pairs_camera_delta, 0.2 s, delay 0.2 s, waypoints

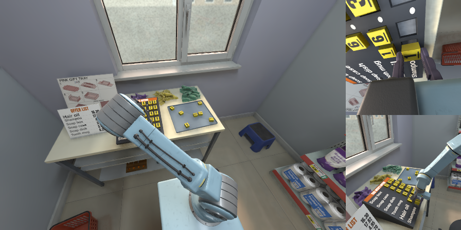R -224 115 806, -6 48 87, 20 86 -46, 32. Camera 731, 0 -69 -73

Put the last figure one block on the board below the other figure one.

position x=+0 y=+8 z=+14 rotation rx=+0.5 ry=+1.2 rz=+0.5 grip=-31
